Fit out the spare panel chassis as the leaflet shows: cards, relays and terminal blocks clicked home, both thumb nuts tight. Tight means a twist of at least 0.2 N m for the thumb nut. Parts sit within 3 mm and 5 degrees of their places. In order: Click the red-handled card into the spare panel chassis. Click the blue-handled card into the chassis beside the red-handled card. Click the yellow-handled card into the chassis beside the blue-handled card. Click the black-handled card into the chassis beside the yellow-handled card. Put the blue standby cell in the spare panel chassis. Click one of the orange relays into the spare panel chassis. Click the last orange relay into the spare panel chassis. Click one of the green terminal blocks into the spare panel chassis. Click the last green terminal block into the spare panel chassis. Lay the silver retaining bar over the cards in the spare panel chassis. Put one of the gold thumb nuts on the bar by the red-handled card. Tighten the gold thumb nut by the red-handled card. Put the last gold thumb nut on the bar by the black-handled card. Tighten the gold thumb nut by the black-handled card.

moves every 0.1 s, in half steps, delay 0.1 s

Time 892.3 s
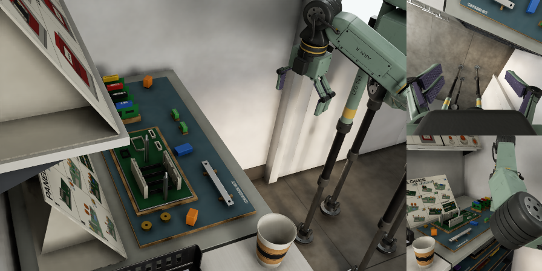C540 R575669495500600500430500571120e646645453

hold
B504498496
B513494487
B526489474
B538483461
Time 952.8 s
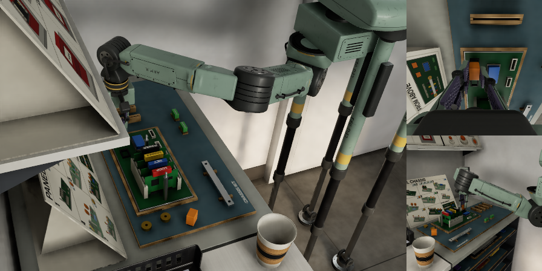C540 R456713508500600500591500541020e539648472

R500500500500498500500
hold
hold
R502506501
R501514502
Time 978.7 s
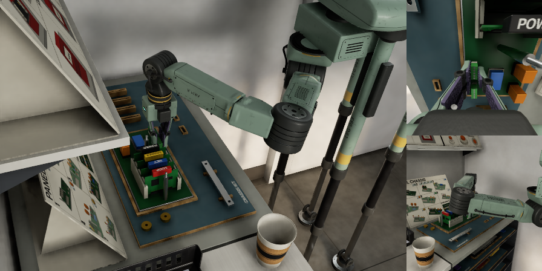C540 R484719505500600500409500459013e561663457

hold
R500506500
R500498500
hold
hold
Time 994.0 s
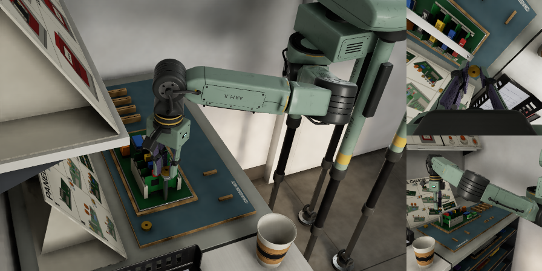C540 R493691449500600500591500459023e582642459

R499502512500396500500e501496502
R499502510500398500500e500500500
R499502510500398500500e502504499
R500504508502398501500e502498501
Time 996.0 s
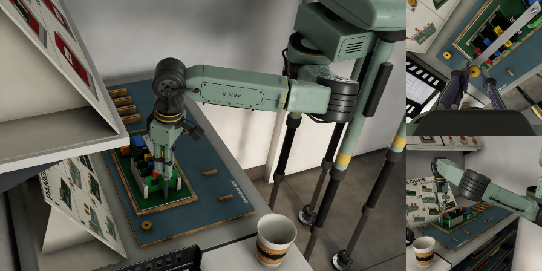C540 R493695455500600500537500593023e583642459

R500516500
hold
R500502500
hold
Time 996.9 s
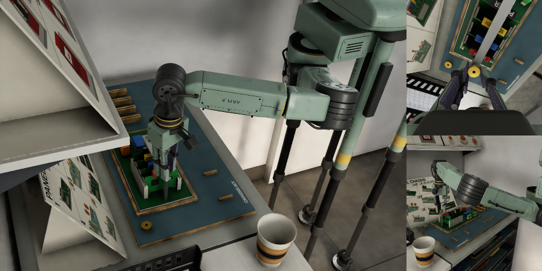C540 R493698455500600500573500568023e583645458

R500502500500624500500
R500502500500624500500e495536488
R502502501500624500500
R502502501500624500500
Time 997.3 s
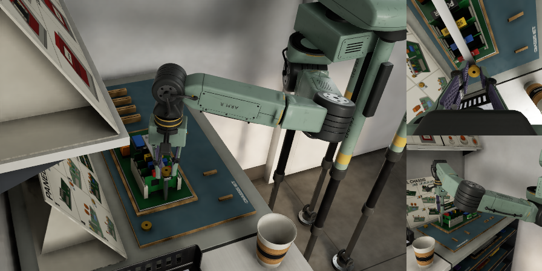C540 R493698455500600500599500487023e582651456

R502502501500624500500
R500502500500624500500e500500500
R502502501500622500500
R502502501500624500500
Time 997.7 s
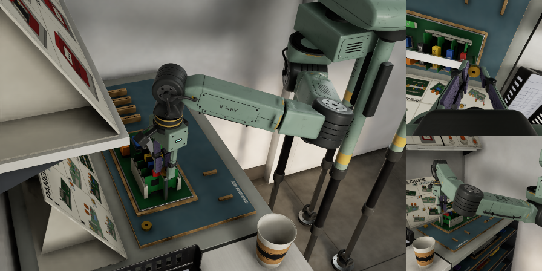C540 R493698455500600500551500414023e581655455

R502502501501620498500e499494502
R502502501501622498500
R502502501500622500500
R502502501500624500500e499492502
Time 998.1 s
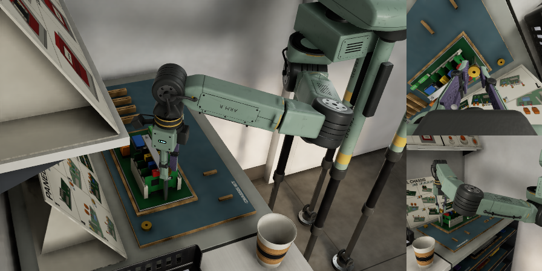C540 R493698455500600500466500406023e581655455

R502502501500622500500
R502502501498622499500
R500502500500622500500e498504499
R502502501500620500500e501488502
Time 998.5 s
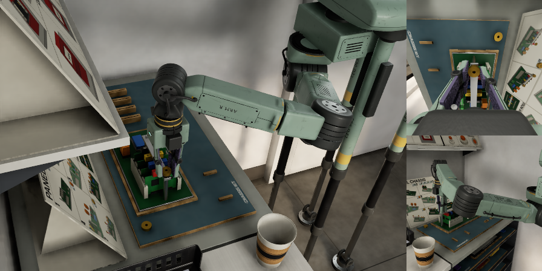C540 R493698455500600500402500479023e581656455

R502502501500620500500
R502502501498622499500e501508498
R502502501498620499500e501494502
R502502501500622500500
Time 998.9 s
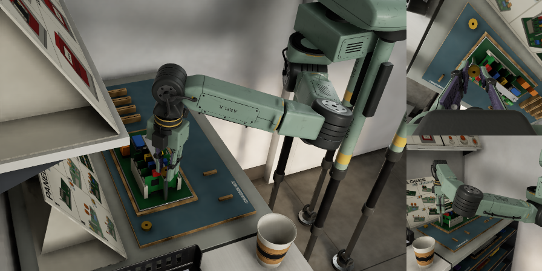C540 R493698455500600500415500553023e581656455

R500502500501624498500
R500502500501616498515
R500502500500572500508
R500500500500526500500
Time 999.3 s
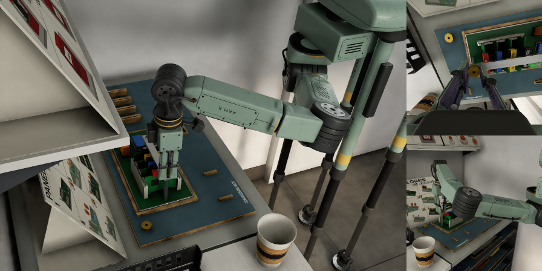C540 R493698455500600500482500598024e581658454

hold
R500498500500492500500
R500500500500450500500
R500500500500406500500e505474505
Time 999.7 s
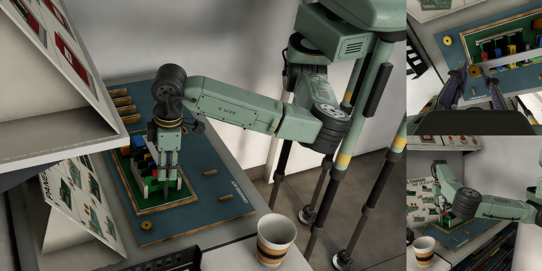C540 R493698455500600500481500598031e580658454

R500498500500382500500
R500498500500378500500
R500500500500378500500
R501500498500378500500
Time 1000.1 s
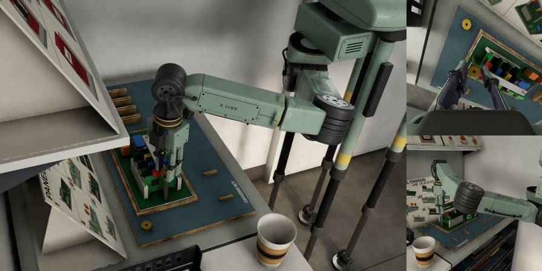C540 R493698455500600500414500551031e582653455

R500500500500376500500
R500500500500376500500
R500500500500378500500
R501500498500378500500e501490504
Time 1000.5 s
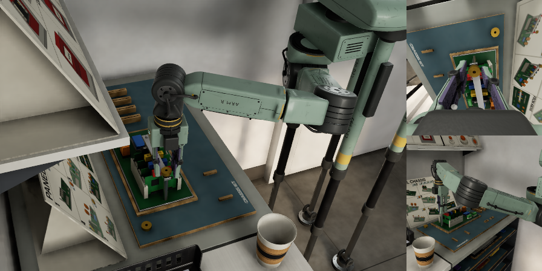C540 R493698455500600500407500464031e582647457

R500500500500376500500
R500500500500376500500e501494502
R500498500498378499500e501504498
R501500498500378500500
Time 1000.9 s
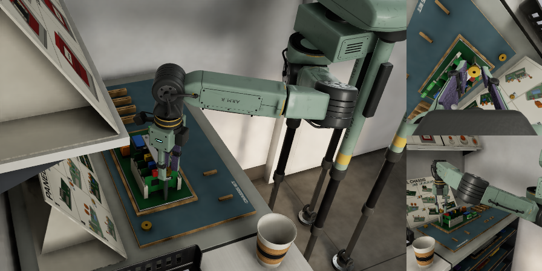C540 R493698455500600500481500402031e583645458

R501502498500380500500e501504498
R502500501500378500500e502502499
R499500502500376500500e501508496
R500498500500376500500e500500500
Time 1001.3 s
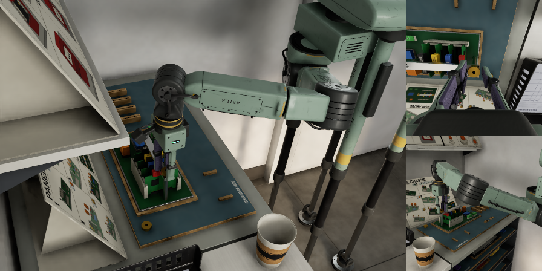C540 R493698455500600500565500424031e583645458

R500500500500378500500
R500500500500376500500e500500500
R500500500500376500500
R500502500500380500500e499508498
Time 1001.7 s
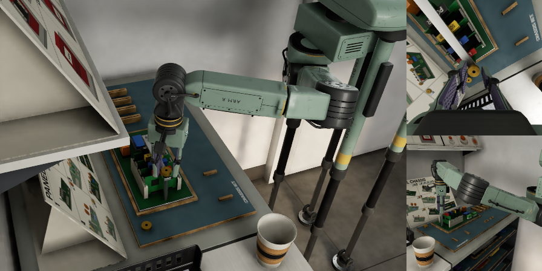C540 R493698455500600500600500503031e583645458

R502500501500378500500e500502500
R499500502500378500500
R500498500500376500500e498496501
R500500500500384500469
